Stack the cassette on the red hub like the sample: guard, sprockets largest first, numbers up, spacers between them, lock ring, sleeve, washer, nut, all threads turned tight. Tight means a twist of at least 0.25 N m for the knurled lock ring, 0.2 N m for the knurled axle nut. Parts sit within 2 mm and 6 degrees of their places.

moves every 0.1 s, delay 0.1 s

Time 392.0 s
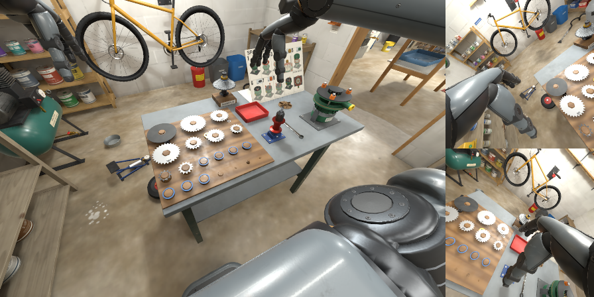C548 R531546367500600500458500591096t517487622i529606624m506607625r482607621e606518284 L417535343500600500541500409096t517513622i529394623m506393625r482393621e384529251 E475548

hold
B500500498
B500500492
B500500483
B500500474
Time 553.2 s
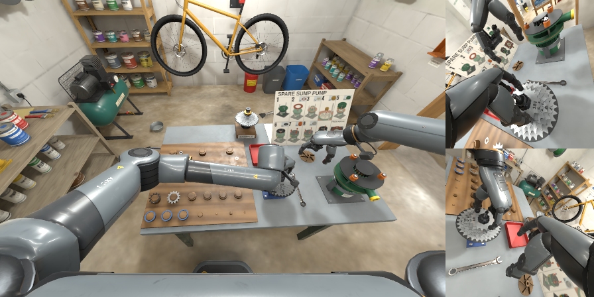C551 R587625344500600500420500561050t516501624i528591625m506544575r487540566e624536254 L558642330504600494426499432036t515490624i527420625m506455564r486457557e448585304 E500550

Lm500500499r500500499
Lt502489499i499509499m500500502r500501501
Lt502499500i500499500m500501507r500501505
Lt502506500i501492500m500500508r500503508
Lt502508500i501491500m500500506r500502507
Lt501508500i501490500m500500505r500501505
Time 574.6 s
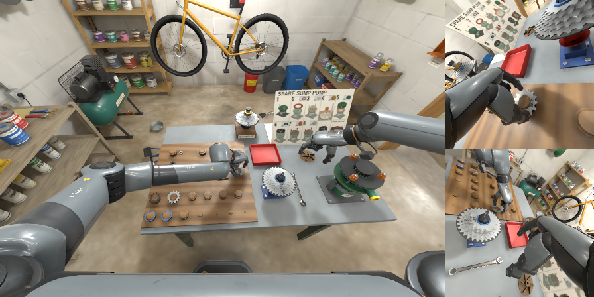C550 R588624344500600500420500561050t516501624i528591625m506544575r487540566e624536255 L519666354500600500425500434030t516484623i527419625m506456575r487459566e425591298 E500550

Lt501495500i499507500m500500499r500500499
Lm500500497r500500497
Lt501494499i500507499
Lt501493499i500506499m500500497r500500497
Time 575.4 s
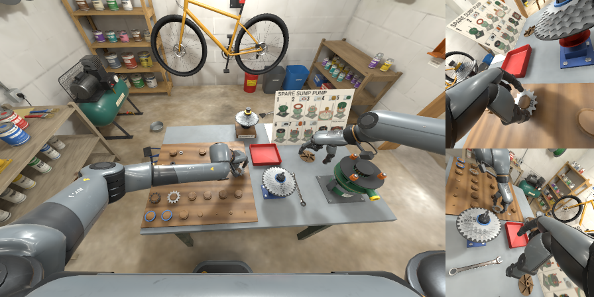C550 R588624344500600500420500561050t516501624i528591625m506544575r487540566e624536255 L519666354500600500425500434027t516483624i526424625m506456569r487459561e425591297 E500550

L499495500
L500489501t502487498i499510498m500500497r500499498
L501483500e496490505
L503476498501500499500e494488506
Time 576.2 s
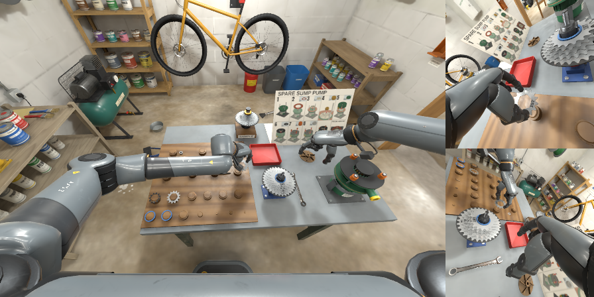C551 R587624344500600500420500561050t516501624i528591625m506544575r487540566e624536254 L523648351502600502425503434026t515482623i526423625m506455564r486457557e421585300 E500550

L516466489502500498500
L517467489502500497500
L518468488502500497500
L520471487502500497500
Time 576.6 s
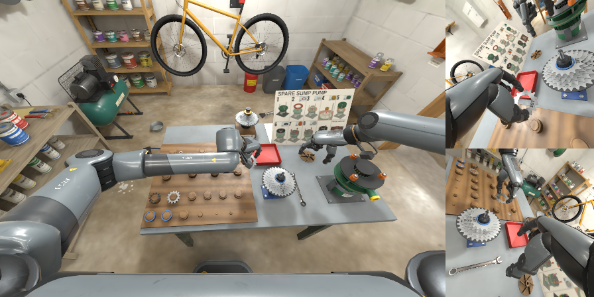C551 R588624344500600500420500561050t516501624i528591625m506544575r487540566e624536254 L530634347506600505426508434026t515482623i526423625m506455564r486457557e422583301 E500550

L523474486503500497500e511495506
L526480483e516497506
L529485481501500499500e521502505
L531491481501500499500e525505503
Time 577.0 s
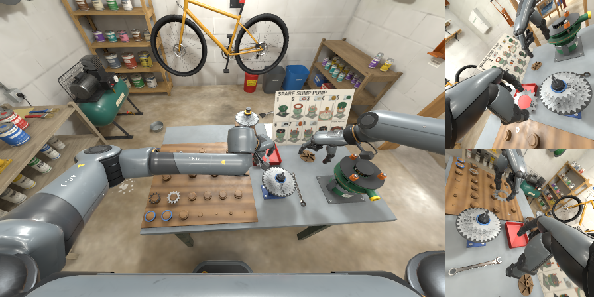C551 R588624344500600500420500561050t516501624i528591625m506544575r487540566e624536254 L542625339509599508426512434026t515482623i526423625m506455564r486457557e429582304 E500550

L532497480501500499500e526506501
L531502480501500498500e525508499
L527506482502500498500e523509498
L518512488
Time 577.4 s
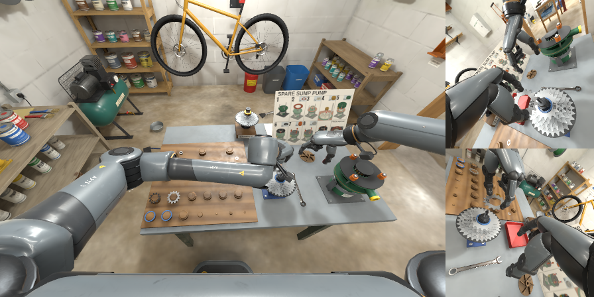C551 R587624344500600500420500561050t516501624i528591625m506544575r487540566e624536254 L555625331511599510426515434026t515482623i526423625m506455564r486457557e440585304 E500550

L510518493
L504521497
L500520500
L499513500
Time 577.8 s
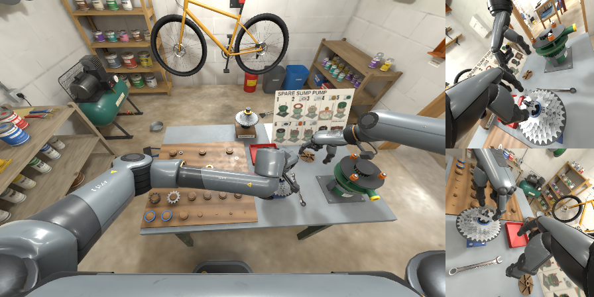C551 R587624344500600500420500561050t516501624i528591625m506544575r487540566e624536254 L558633329511599511426516434026t515482623i526423625m506455564r486457557e443590301 E500550

hold
hold
hold
L499502500496499497500
L497504500492499493500
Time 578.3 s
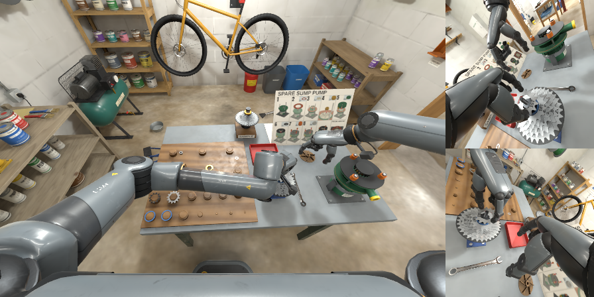C551 R587624344500600500420500561050t516501624i528591625m506544575r487540566e624536254 L558634329512599510427516434026t515482623i526423625m506455564r486457557e442591301 E500550

L496504500491498492500
L496504499491498493500
L498504499495499495500
L500504500
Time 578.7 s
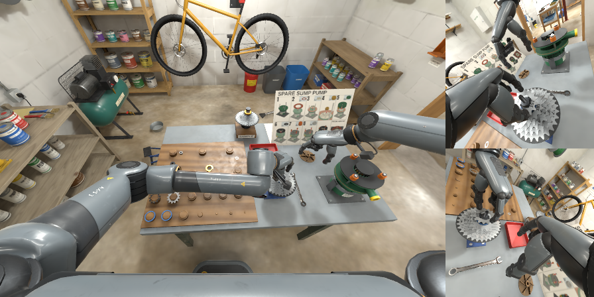C551 R588624344500600500420500561050t516501624i528591625m506544575r487540566e624536254 L557636329522597498430514430026t515482623i526423625m506455564r486457557e439594298 E500550

L500503500500500500500
L500502500
L501501501
L501501501
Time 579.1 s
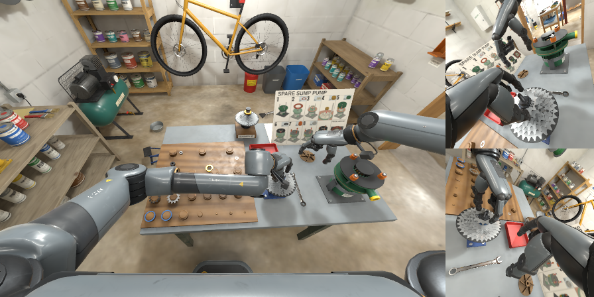C551 R587624344500600500420500561050t516501624i528591625m506544575r487540566e624536254 L557638329523597497430515430026t515482623i526423625m506455564r486457557e439594298 E500550

L501501501499500501500
L501501501497500503500
L501501501496500504500
L501501501495500504500e507489508
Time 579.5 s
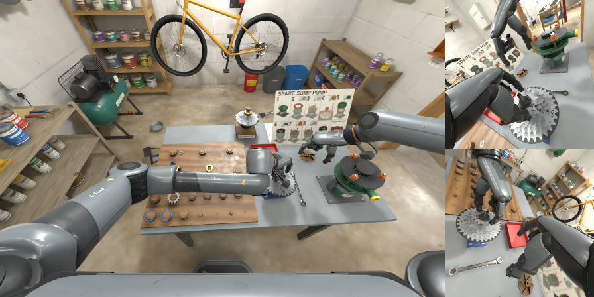C551 R588624344500600500420500561050t516501624i528591625m506544575r487540566e624536254 L557638329520598495430511430026t515482623i526423625m506455564r486457557e441592299 E500550

L501501502495500505500
L501502501495500505500
L501504500497500504500
L500505500498500502500
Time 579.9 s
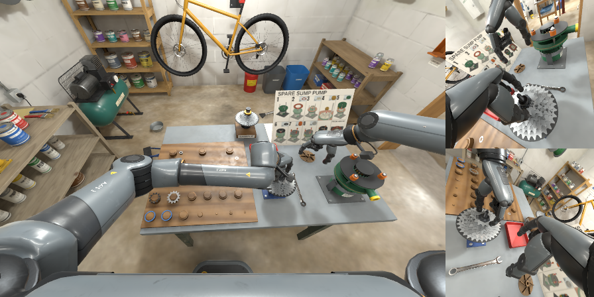C551 R588624344500600500420500561050t516501624i528591625m506544575r487540566e624536254 L558639329514598487429501429026t515482623i526423625m506455564r486457557e444589302 E500550

hold
L499501500
hold
hold
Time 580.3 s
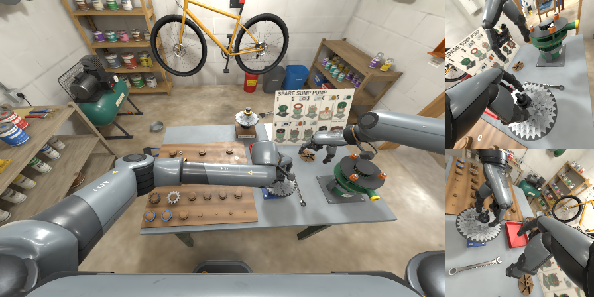C551 R587624344500600500420500561050t516501624i528591625m506544575r487540566e624536254 L557641329512598486429499429026t515482623i526423625m506455564r486457557e444589302 E500550

Lt502489498i499510498m500500501r500500501
L500500500t502498500i500503500m500501505r500501504
Lt502507500i501496500m500502508r500503507
Lt502510500i501493500m500500506r500501506
Lt501512500i501492500m500500506r500500506
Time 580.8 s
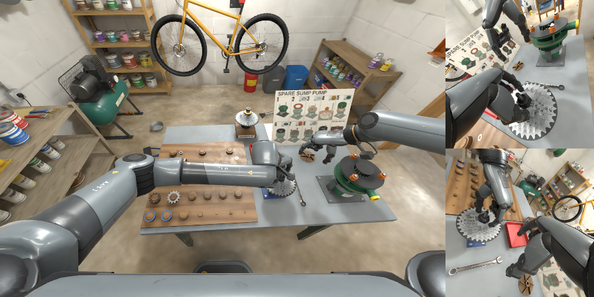C551 R587624344500600500420500561050t516501624i528591625m506544575r487540566e624536254 L557641330512598486429499429032t517486623i527420625m506457570r487460563e445589302 E500550

Lt500507500i500496500m500500505r500500504
Lt500502500
hold
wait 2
L500495500
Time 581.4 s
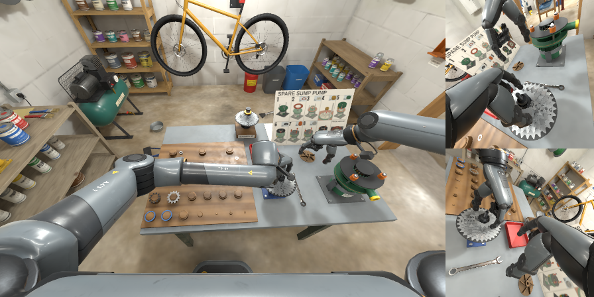C551 R587624344500600500420500561050t516501624i528591625m506544575r487540566e624536254 L557641330512598486429499429040t517492623i527416625m506457575r487460567e444589302 E500550

L500487500
L500479500
L500475500
L500475500
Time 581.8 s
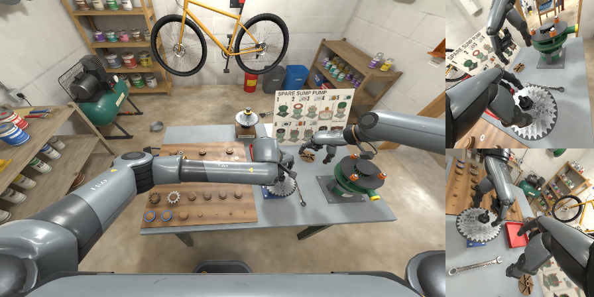C551 R587624344500600500420500561050t516501624i528591625m506544575r487540566e624536254 L557634330512598486429499429040t517492623i527416625m506457575r487460567e444586303 E500550

L500478499
L500484499
L500493500
hold
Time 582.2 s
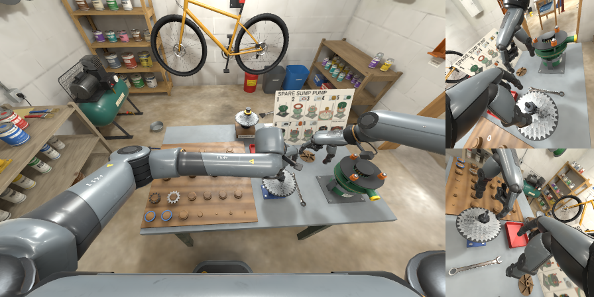C551 R587624344500600500420500561050t516501624i528591625m506544575r487540566e624536254 L557626329512598486429499429040t517492623i527416625m506457575r487460567e444584305 E500550

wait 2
Li500499500
Lt500505501i501494501
Lt499512500i501486500
Lt500517499i502483499
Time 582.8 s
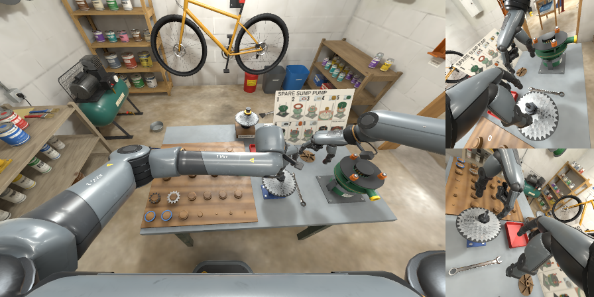C551 R587624344500600500420500561050t516501624i528591625m506544575r487540566e624536254 L558626330512598486429499429048t517497624i528409626m506457575r487460567e444584305 E500550

Lt500516498i501486498
hold
hold
hold
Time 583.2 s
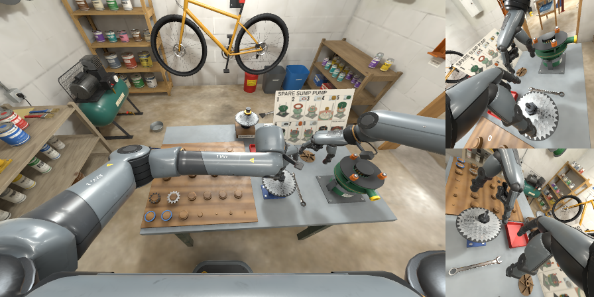C551 R587624344500600500420500561050t516501624i528591625m506544575r487540566e624536254 L558626329512598486429499429071t517513622i529395624m506457575r487460567e444584305 E500550

hold
L498500499t500497501
L488500497t500487502i499506501
L476500494501500501500t500483500i499511501e477499499
L464501492502499502500t500485497i499511501e467499497
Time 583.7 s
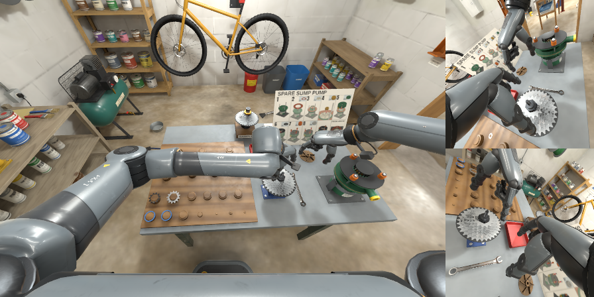C551 R587625344500600500420500561050t516501624i528591625m506544575r487540566e623536254 L552626328512598487429499429056t517502624i528401625m506457575r487460567e438584304 E500550

L456504489t500489491i499512496
L452509488501500502500t500489487i499512491
L451513488501500502500t500496493i499512486
L452516487501499502500t500497493i500504493
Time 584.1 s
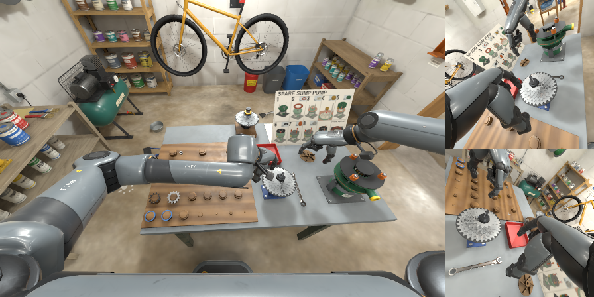C551 R588624344500600500420500561050t516501624i528591625m506544575r487540566e624536254 L532629324510599490430500429034t517487612i527418616m506457575r487460567e420586299 E500550

L452517487501499502500t500499497i500503494e457499478
L452518488501500502500t501496498i500502501m500500499e458495476
L452518488501500502500t500499499i500502497e460494473
L453518488501500502500e462493470
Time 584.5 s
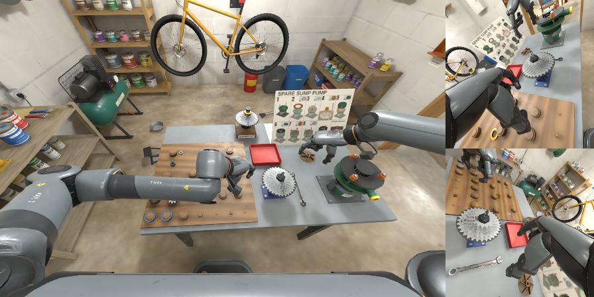C551 R588624344500600500420500561050t516501624i528591625m506544575r487540566e624536254 L511637318508599492431500428030t517485609i527422612m506456575r487460567e401585288 E500550

L453517488501500502500e464490468
L453517488501499502500e466487467
L453518488502499502500e468484466
L452518488
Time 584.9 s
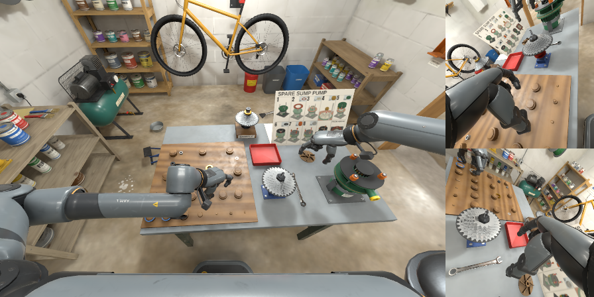C551 R587624344500600500420500561050t516501624i528591625m506544575r487540566e624536254 L490644314505600495432500427030t517486609i527422610m506456574r487460567e385579273 E500550

L452518488501500502500
L453517489501500502500
L453517488501499502500
L453517488501499502500
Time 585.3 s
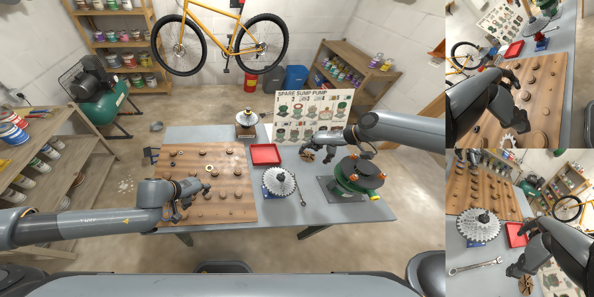C551 R588624344500600500420500561050t516501624i528591625m506544575r487540566e624536254 L469652308503600497432500427030t517486609i527422610m506457574r487460567e375569258 E500550

L453518488502500502500
L454517489
L457516490501499501500
L463514491501499501500
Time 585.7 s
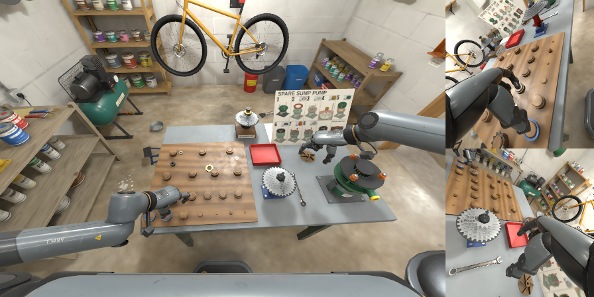C551 R588624344500600500420500561050t516501624i528591625m506544575r487540566e624536254 L449659304501600499433500426030t517486609i527422610m506457574r487460567e371560246 E500550

L472511493501500501500
L485506497
L496502499
hold
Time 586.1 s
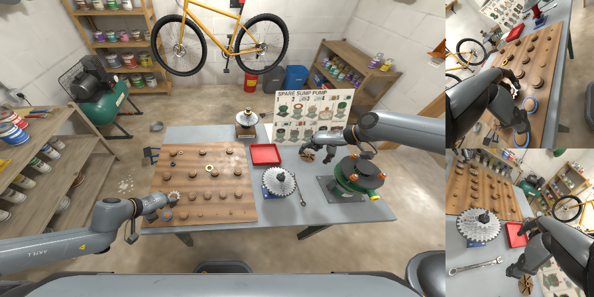C550 R588624344500600500420500561050t516501624i528591625m506544575r487540566e624536254 L442662302500600500433500426030t517486609i527422610m506457574r487460567e371558242 E500550

hold
L500507500
L500514500
L501516500
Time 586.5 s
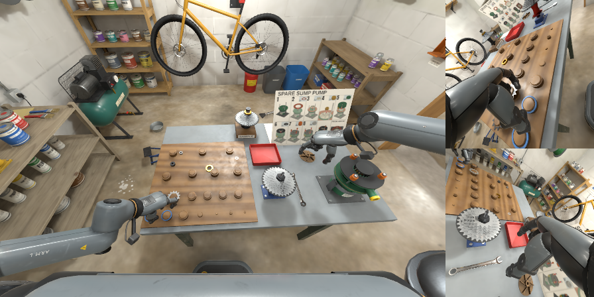C551 R587624344500600500420500561050t516501624i528591625m506544575r487540566e624536254 L442665302500600500433500426030t517486609i527422610m506457574r487460567e371561241 E500550

L501515500
L500512500
L500508500
L500507501
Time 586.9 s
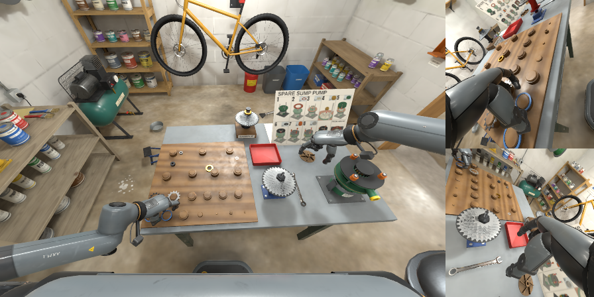C551 R588624344500600500420500561050t516501624i528591625m506544575r487540566e624536254 L442671302500600500433500426030t517486609i527422610m506457574r487460567e372566241 E500550

L500507500
L500504500
L500501500
hold
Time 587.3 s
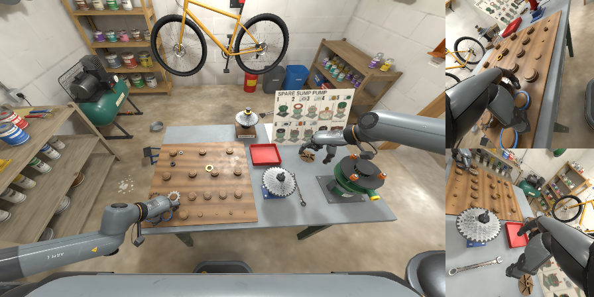C551 R588624344500600500420500561050t516501624i528591625m506544575r487540566e624536254 L442672302500600500433500426030t517486609i527422610m506457574r487460567e372568241 E500550

hold
Lt500498499i500502499
Lt500495499i500505499
hold
Lt500495500i499505500
Lt500501500i499505500
Li500502500
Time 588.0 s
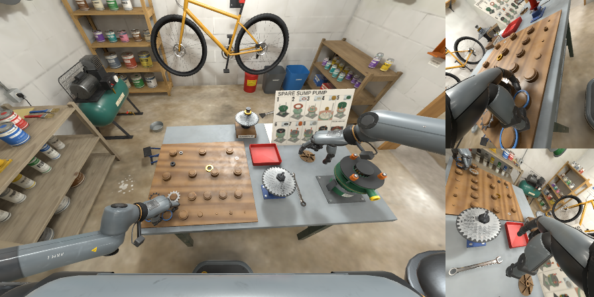C551 R588624344500600500420500561050t516501624i528591625m506544575r487540566e624536254 L442672302500600500433500426023t517482608i526427609m506457574r487460567e372568241 E500550

Lt500499499i500501499
Lt501495499i500502499m500500498r500500498
Lm500500497r500500497
Li500504499m500500497
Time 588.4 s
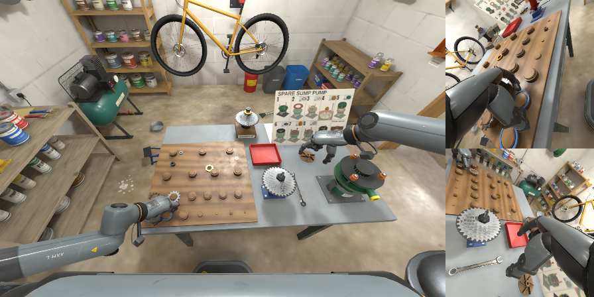C551 R587624344500600500420500561050t516501624i528591625m506544575r487540566e624536254 L442672302500600500433500426023t517481607i526428609m506456573r487459566e372568241 E500550

Lt500496499m500500497r500500497
Lm500500497r500500497
hold
Lm500500498r500499498
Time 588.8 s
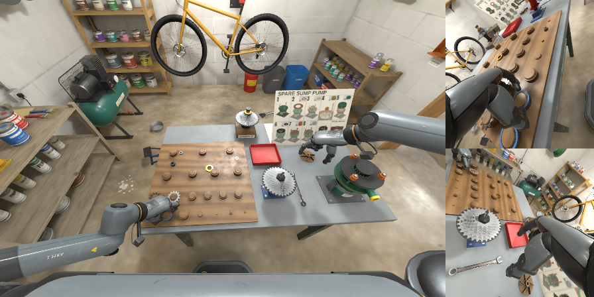C550 R588624344500600500420500561050t516501624i528591625m506544575r487540566e624536254 L442672302500600500433500426022t517481608i526429609m506456569r487459562e372568241 E500550

L501497500
L501493500
L500489501
L501485501t501495499i500505499m500499499r500500499
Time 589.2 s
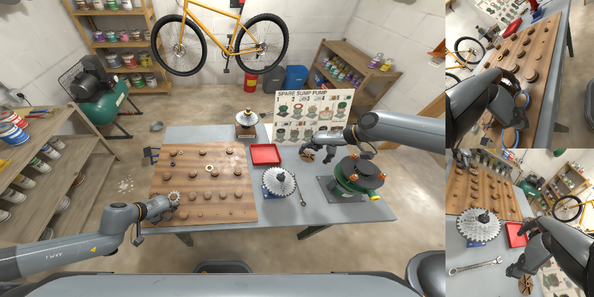C551 R588624344500600500420500561050t516501624i528591625m506544575r487540566e624536254 L442670302500600500433500426019t517479607i526431608m506456568r487458560e372565241 E500550

L506481501t501496500i500504499m500499498r500500498
L513478503t500500501i500501501m500500507r500501507e499485511
L525479506t500498501i500503501
L534482509501500500500t500497501i500503502
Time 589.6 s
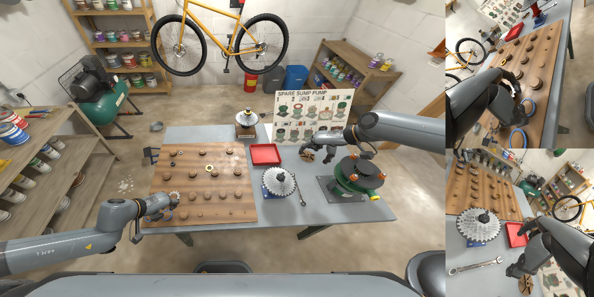C550 R588624344500600500420500561050t516501624i528591625m506544575r487540566e624536255 L446662303500600500433500426014t517476607i526434608m506456571r487460563e372561246 E500550

L524490505t500496500i500504500r500500502
L508497501t500496500i500505500
Lt500496500i500505500
Li500505500
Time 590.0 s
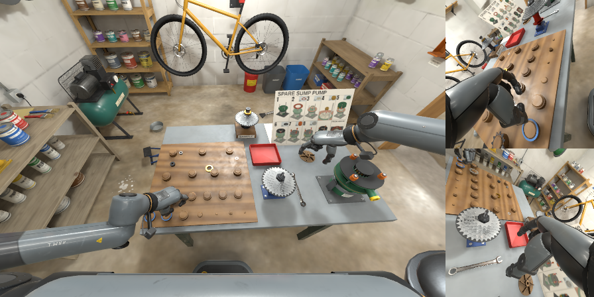C551 R587625344500600500420500561050t516501624i528591625m506544575r487540566e623536254 L454658305500600501433501426007t518472608i525439609m506456575r487460567e372563248 E500550

Lt500497500i500505500
L500500500t500497500i500505500
Lt500497500i500505500
Lt500496500i500505500
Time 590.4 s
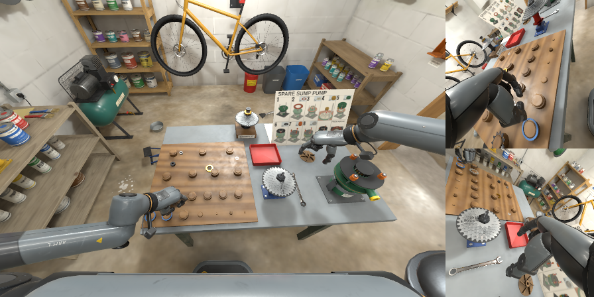C551 R588625344500600500420500561050t516501624i528591625m506544575r487540566e624536254 L454658305500600501433501426000t518468608i525446609m506456575r487460567e372563248 E500550

Lt500496500
Lt500495500
L500500500t500495500
Lt500495500
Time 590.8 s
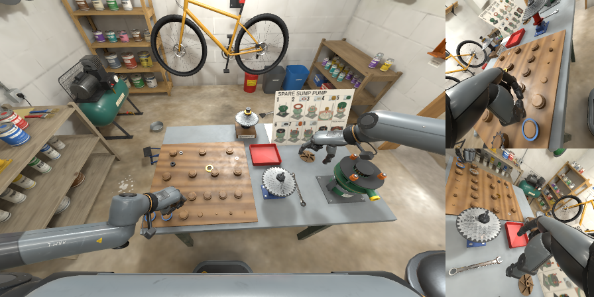C551 R588624344500600500420500561050t516501624i528591625m506544575r487540566e624536254 L454658305500600501433501426000t518463608i524449609m506456575r487460567e372563248 E500550

L500500500t500502500i501493500
L497501499t499510501i501488500
L494501499t500515500i502484499
L493502498t500517499i502482500
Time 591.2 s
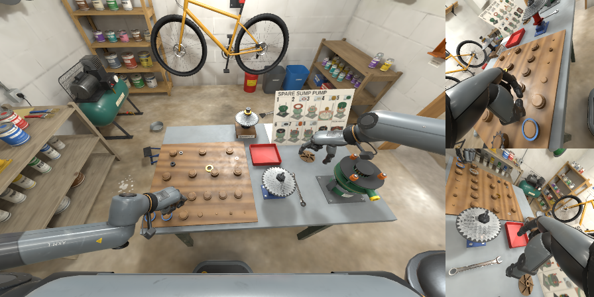C551 R587625344500600500420500561050t516501624i528591625m506544575r487540566e624536254 L453659305500600501433501426002t517467609i525441609m506456575r487460567e372563247 E500550

L492503498t500516501i501483501
L491503498499500500500
L491503498t500506501
L490503498t500503499
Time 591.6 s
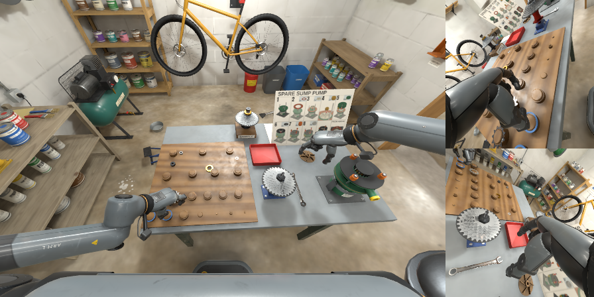C551 R588624344500600500420500561050t516501624i528591625m506544575r487540566e624536254 L450660304500600500433500426029t517484610i527422610m506456575r487460567e372561246 E500550

L490503497
L490503497
L490503498
L491502498
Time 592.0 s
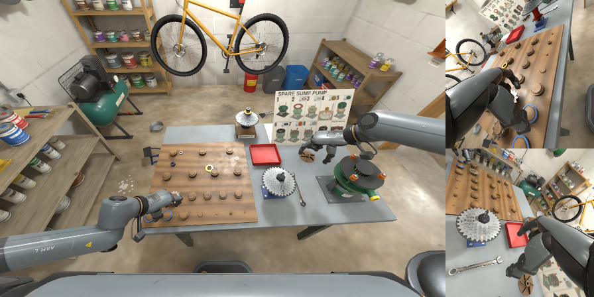C551 R588624344500600500420500561050t516501624i528591625m506544575r487540566e624536254 L445661303500600500433500426031t517486608i527421610m506456575r487460567e371559244 E500550

L493502498499499500500
L494502499
L495502499
hold
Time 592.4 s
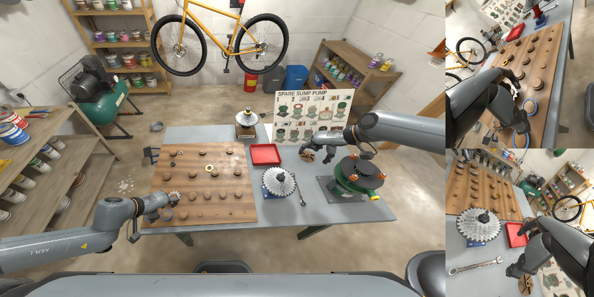C551 R587625344500600500420500561050t516501624i528591625m506544575r487540566e624536254 L442662302500600499433500426031t517486608i527421610m506456575r487460567e371558242 E500550

hold
hold
L500507501
L500515501
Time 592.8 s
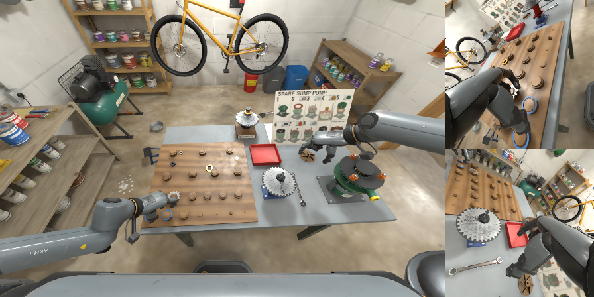C551 R587624344500600500420500561050t516501624i528591625m506544575r487540566e624536254 L442663302500600500433500426031t517486608i527421610m506456575r487460567e371559242 E500550

L500517500
L500514500
L499511501
L500508501
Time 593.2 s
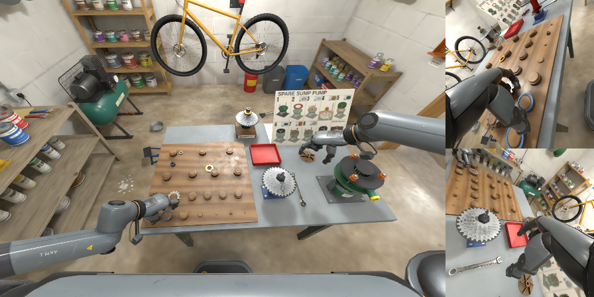C551 R588624344500600500420500561050t516501624i528591625m506544575r487540566e624536254 L442669302500600499433500426031t517486608i527421610m506456575r487460567e372565242 E500550

L500507500
L500507500
L500505500
hold
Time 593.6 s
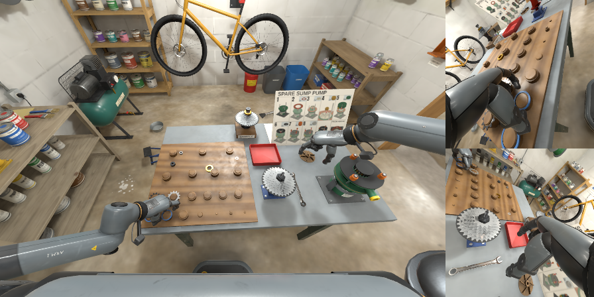C551 R587625344500600500420500561050t516501624i528591625m506544575r487540566e624536254 L442673303500600499433500426031t517486608i527421610m506456575r487460567e372568242 E500550

hold
hold
Lt500495499i499505499
hold
hold
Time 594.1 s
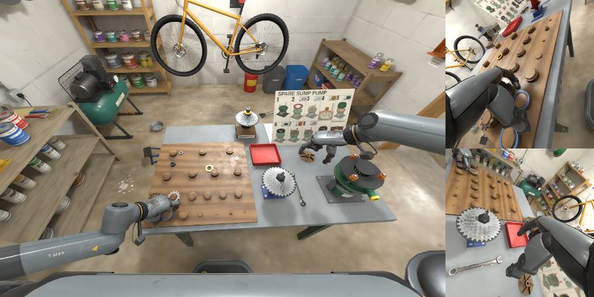C551 R587625344500600500420500561050t516501624i528591625m506544575r487540566e624536254 L442673303500600499433500426026t517483608i527425609m506456575r487460567e372568242 E500550

Lt500499500i499505500
Lt500501500i499505500
Li499505500
Lt500499500i500501500
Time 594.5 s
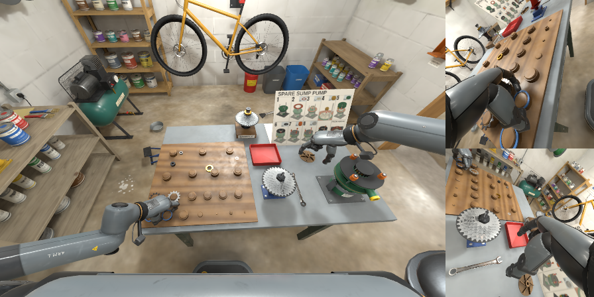C551 R588624344500600500420500561050t516501624i528591625m506544575r487540566e624536254 L442673303500600500433500426024t517484608i526430609m506456575r487460567e372568242 E500550

Lt501496499i500501499m500500499r500500499
Lt501495499i500502498m500500497r500500497
hold
Li500503499m500500497r500500497
Lm500500497r500500497
